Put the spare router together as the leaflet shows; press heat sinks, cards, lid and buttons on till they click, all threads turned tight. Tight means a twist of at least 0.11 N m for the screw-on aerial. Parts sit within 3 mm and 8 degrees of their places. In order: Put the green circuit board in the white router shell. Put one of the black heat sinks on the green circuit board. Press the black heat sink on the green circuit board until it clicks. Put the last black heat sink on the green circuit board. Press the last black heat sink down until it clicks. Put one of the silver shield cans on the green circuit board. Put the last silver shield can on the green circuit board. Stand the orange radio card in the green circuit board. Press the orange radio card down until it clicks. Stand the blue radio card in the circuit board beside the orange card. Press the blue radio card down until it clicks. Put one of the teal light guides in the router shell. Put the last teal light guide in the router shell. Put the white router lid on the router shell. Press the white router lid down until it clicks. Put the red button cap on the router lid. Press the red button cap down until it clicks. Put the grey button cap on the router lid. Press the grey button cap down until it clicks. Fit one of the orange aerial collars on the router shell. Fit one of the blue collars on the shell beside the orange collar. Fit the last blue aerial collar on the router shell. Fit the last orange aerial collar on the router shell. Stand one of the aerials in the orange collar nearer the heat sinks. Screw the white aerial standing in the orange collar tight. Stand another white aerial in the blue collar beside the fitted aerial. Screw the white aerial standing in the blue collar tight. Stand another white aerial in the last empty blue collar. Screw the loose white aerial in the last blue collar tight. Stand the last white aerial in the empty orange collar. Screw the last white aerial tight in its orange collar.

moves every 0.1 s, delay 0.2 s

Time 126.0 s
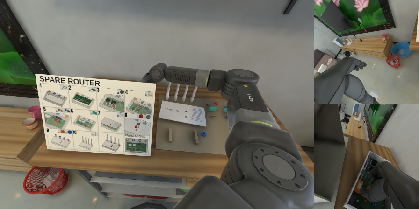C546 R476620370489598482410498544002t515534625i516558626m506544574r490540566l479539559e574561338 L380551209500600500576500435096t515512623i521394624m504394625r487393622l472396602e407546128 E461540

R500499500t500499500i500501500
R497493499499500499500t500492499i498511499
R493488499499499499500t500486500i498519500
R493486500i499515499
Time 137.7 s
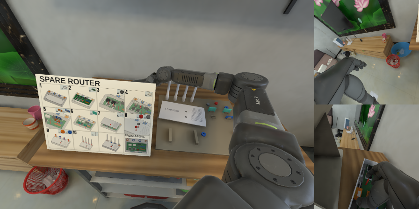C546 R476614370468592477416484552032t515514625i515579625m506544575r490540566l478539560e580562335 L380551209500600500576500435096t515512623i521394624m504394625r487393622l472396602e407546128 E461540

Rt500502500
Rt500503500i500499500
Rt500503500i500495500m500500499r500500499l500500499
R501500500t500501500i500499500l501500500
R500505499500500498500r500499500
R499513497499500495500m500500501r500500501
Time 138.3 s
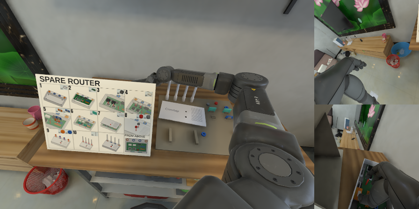C546 R476614370468592477416484552027t515517625i515575625m506544574r490540566l478539559e580562335 L380551209500600500576500435096t515512623i521394624m504394625r487393622l472396602e407546128 E461540

R498518497499500494500i500501500
R498517497499500494500
R500513499
R500509499
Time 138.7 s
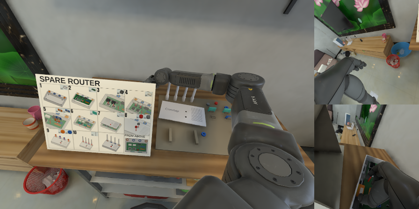C546 R475621369475594476415491552028t515517625i515576625m506544575r490540567l479539560e578563336 L380551209500600500576500435096t515512623i521394624m504394625r487393622l472396602e407546128 E461540

R501505500
R500502500
hold
hold
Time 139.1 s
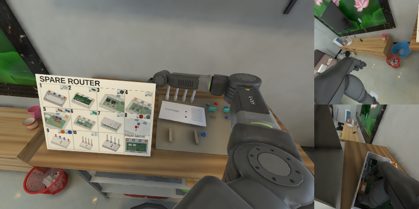C546 R475623369476594476415492552028t515517625i515576625m506544575r490540567l479539560e577564336 L380551209500600500576500435096t515512623i521394624m504394625r487393622l472396602e407546128 E461540

hold
R500503499501499500500
R500506499501498500500
R500507498501498500500
R501505499501498501500
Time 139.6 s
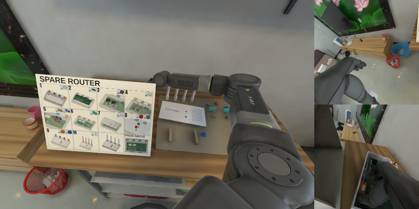C546 R475624369476594476415491551028t515517625i515576625m506544575r490540567l479539560e577565336 L380551209500600500576500435096t515512623i521394624m504394625r487393622l472396602e407546128 E461540

R502503499
R503501499500500501500
R503500499
hold
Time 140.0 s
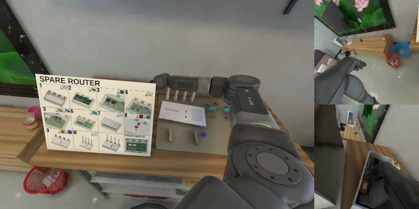C546 R476626368475594477414490550028t515517625i515576625m506544575r490540567l479539560e578565336 L380551209500600500576500435096t515512623i521394624m504394625r487393622l472396602e407546128 E461540

R501499499
R501500499500500501500
R501500500500500503500
R500501501500500505500
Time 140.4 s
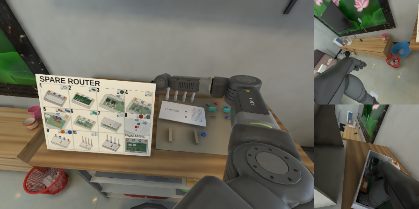C546 R476626368475594477414489550028t515517625i515576625m506544575r490540567l479539560e578565336 L380551209500600500576500435096t515512623i521394624m504394625r487393622l472396602e407546128 E461540

R500501501501500505500
R500501501501500505500
hold
hold
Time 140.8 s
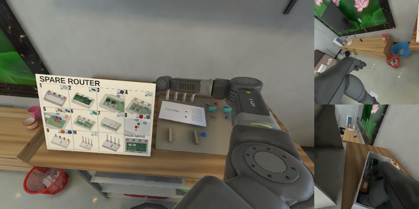C546 R476626368468592477415483550028t515517625i515576625m506544575r490540567l479539560e580567335 L380551209500600500576500435096t515512623i521394624m504394625r487393622l472396602e407546128 E461540

hold
R501499500500501499500t500503500i500497500m500500499r500500499
R501499500500501498500t501508499i501493499m500500497r500500497l500500498
R501499499499500498500t501508499i501493499l500500497
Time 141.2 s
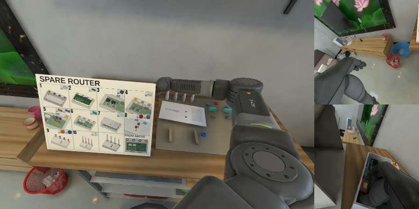C546 R476626368468592478415483550027t515518625i515576625m506544574r490540566l479539560e580567335 L380551209500600500576500435096t515512623i521394624m504394625r487393622l472396602e407546128 E461540

R501500499499500498500t500499500i500501500m500500501r500500501l500500501
Rt499496500l500500502
Rt499495500i499503500
R499500500501500502500t500498500i499502500
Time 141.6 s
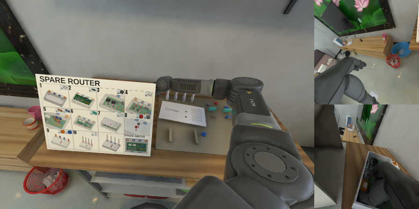C546 R477626368470593477415486551023t515520624i516574625m506543574r490540566l479539560e580566335 L380551209500600500576500435096t515512623i521394624m504394625r487393622l472396602e407546128 E461540

R499500500501500504500i499501500
R500500500i500499500
hold
hold
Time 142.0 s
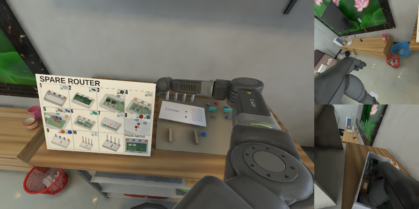C546 R476626368467592478416482551025t515519624i515575625m506543574r490540566l479539560e580567335 L380551209500600500576500435096t515512623i521394624m504394625r487393622l472396602e407546128 E461540

R501500500501500501500
R501501500501499502500
hold
R501501500500500501500
hold
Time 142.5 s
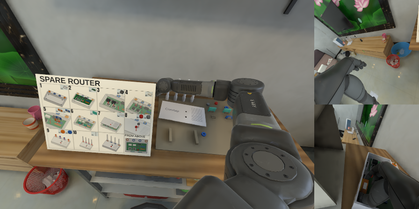C546 R476626368466592478416481550024t516520624i515575625m506543574r490540566l479539560e581567334 L380551209500600500576500435096t515512623i521394624m504394625r487393622l472396602e407546128 E461540

hold
R500500500t499501500i500498500
Rt499504500i500496500
hold
Rt499500500i500499500
Rt500504499i501495499m500500499r500500498l500500498
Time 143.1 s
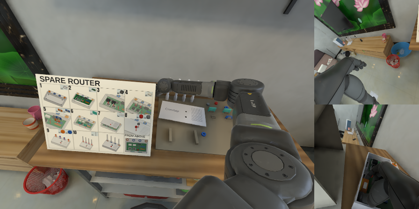C546 R476626368466591478416480550022t515522624i515574625m506543574r490540566l479539560e581567334 L380551209500600500576500435096t515512623i521394624m504394625r487393622l472396602e407546128 E461540

Rt500506499i501493499m500500497r500500497
Rt500507499l501500497
Ri500493499m500500497r500500497
Rt500505499i500495499m500500497r500500497l501501497
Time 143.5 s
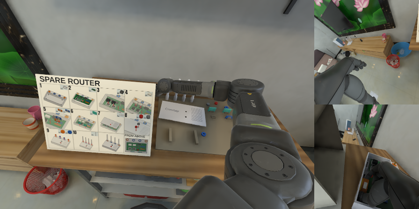C546 R476626368466591478416480550021t515522624i516573625m506543571r490540564l479539557e581567334 L380551209500600500576500435096t515512623i521394624m504394625r487393622l472396602e407546128 E461540

Rt500503500i500497500m500500497r500500497
Rm500500497r500501498
Rl500500499
R500499500
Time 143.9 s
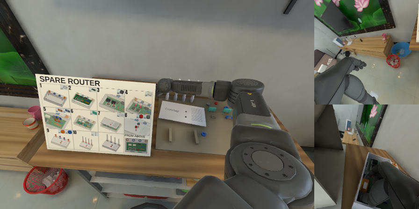C546 R476626368466591478416480550022t515522624i515573625m506544568r490540561l479540555e581567334 L380551209500600500576500435096t515512623i521394624m504394625r487393622l472396602e407546128 E461540

R500497501
R500494502
R500490502t500505499i500495499m500500501
R500486502t500505499
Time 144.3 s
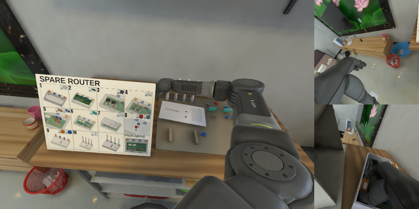C546 R476626368466591478416480550021t515522625i515572625m506544567r490541560l479540554e581567334 L380551209500600500576500435096t515512623i521394624m504394625r487393622l472396602e407546128 E461540

R500483503i500497500
R500483503t500502500i500498500
R500488502t500497501i500502501m500500503r500500503l500500502
Rt500502501i500497501m500500507r500499506l500499505
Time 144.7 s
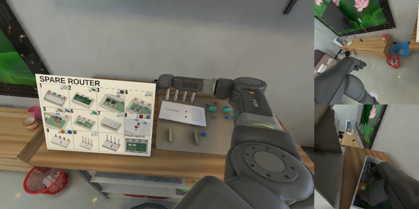C546 R476620369466591478416480550014t516527624i515568625m506543568r490541560l479540554e582566334 L380551209500600500576500435096t515512623i521394624m504394625r487393622l472396602e407546128 E461540

Rt500503500m500500506
Rt500505500i500494500
Rt499505500i500493500
Ri500493499
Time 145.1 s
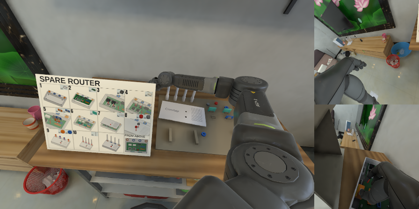C546 R476619369466591478416480550010t516529624i515565626m506543574r491540566l479539559e582565334 L380551209500600500576500435096t515512623i521394624m504394625r487393622l472396602e407546128 E461540

Rt500504500i501493500
Rt500504500i501494500
Rt500505500i501495500
Rt500505500i501494499
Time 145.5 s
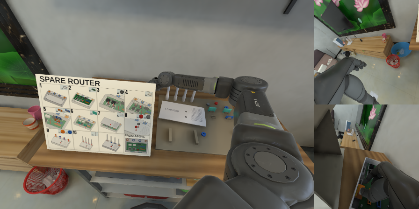C546 R476619369466591478416480550000t515535624i516556626m506543574r491540566l479539559e582565334 L380551209500600500576500435096t515512623i521394624m504394625r487393622l472396602e407546128 E461540

Rt500505500
Rt500495500i499507500
Rt500489500i498514500
Rt500483500i498519500
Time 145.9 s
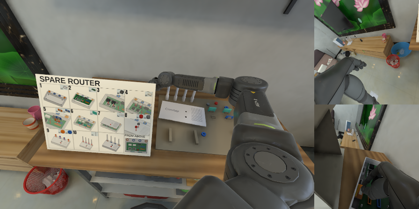C546 R476619369466591478416480550000t515536625i517556625m506543574r491540566l479539559e582565334 L380551209500600500576500435096t515512623i521394624m504394625r487393622l472396602e407546128 E461540

Rt500483500i499518500
hold
hold
hold
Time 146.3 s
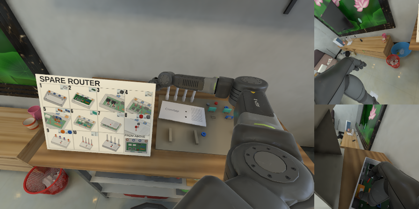C546 R476619369466591478416480550027t515518625i515576625m506543574r491540566l479539559e582565334 L380551209500600500576500435096t515512623i521394624m504394625r487393622l472396602e407546128 E461540

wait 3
R500502499500499499500
R499508497501497498500
R498514496501496497500
R498515496
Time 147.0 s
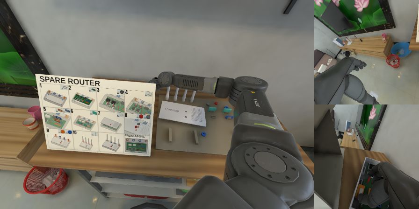C546 R476619369466592478415481549028t515517625i515577625m506543574r491540566l479539559e581566334 L380551209500600500576500435096t515512623i521394624m504394625r487393622l472396602e407546128 E461540

R498513498500498498500
R500509499
R499505500
R497501501
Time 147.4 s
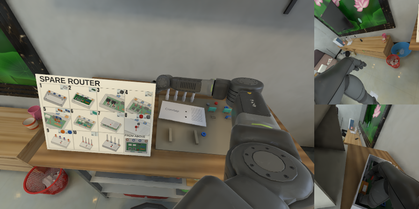C546 R476625368470593478413483546028t515517625i515577625m506543574r491540566l479539559e579567335 L380551209500600500576500435096t515512623i521394624m504394625r487393622l472396602e407546128 E461540

R496499502
R496498502
R497497502
R497498502
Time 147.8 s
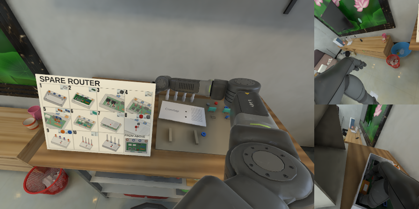C546 R475626368470593478413483546028t515517625i515577625m506543574r491540566l479539559e578568335 L380551209500600500576500435096t515512623i521394624m504394625r487393622l472396602e407546128 E461540

hold
hold
R501497500
R501494500
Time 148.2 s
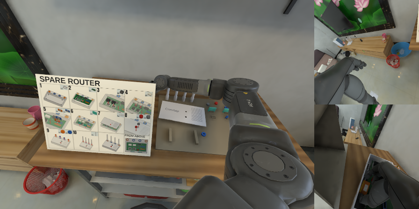C546 R474625369470593478413483546028t515517625i515577625m506543574r491540566l479539559e577568336 L380551209500600500576500435096t515512623i521394624m504394625r487393622l472396602e407546128 E461540

R501490501500500498500
R501485501500500494500
R501482502501500491500
R500482502501500492500
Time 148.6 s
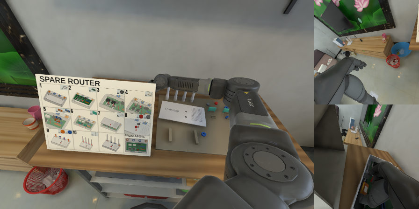C546 R474623369472593478412485546028t515517625i515577625m506543574r491540566l479539559e577566336 L380551209500600500576500435096t515512623i521394624m504394625r487393622l472396602e407546128 E461540

R501487502500500494500
R501493501
R500497500500500499500
hold
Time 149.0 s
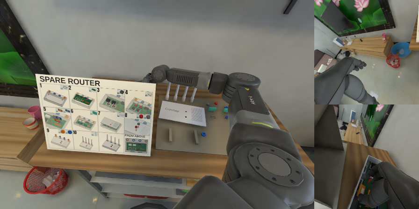C546 R475617370481596478411493546028t515517625i515577625m506543574r491540566l479539559e576563337 L380551209500600500576500435096t515512623i521394624m504394625r487393622l472396602e407546128 E461540

R500500500
hold
Rt500497500i500504500
Rt500489501i500513501
Rt500479500i500522500
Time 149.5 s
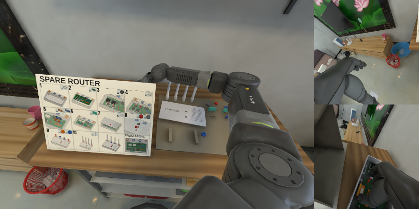C546 R475617370481596479411493546031t515515625i515579625m506543574r491540566l479539559e576563337 L380551209500600500576500435096t515512623i521394624m504394625r487393622l472396602e407546128 E461540

Rt500476498i500523498
Rt500482497i500515497
Rt500490498
hold
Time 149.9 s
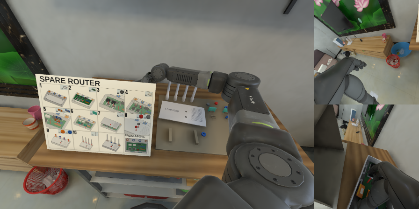C546 R475617370481596479411493546069t515490623i515604624m506543574r491540566l479539559e576563337 L380551209500600500576500435096t515512623i521394624m504394625r487393622l472396602e407546128 E461540

hold
hold
Rt500503501i500498501
Rt500511502i500488502
Rt500515501i500482497
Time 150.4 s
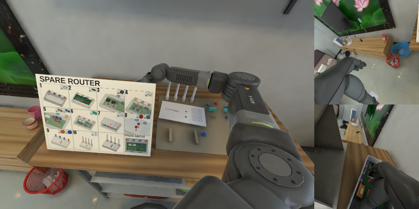C546 R475617370481596479411493546070t515489623i515604624m506543574r491540566l479539559e576563337 L380551209500600500576500435096t515512623i521394624m504394625r487393622l472396602e407546128 E461540

Rt500513499
Rt500509495i500490489
Rt500509489i501490486
Rt501511484i501490488
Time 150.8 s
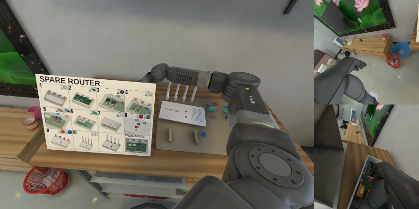C546 R475617370481596479411493546042t515506622i515583617m506543574r491540566l479539559e576563337 L380551209500600500576500435096t515512623i521394624m504394625r487393622l472396602e407546128 E461540

Rt501510487i501497494
Rt500504492i500498498
Rt500503498
Ri501496499m500500499
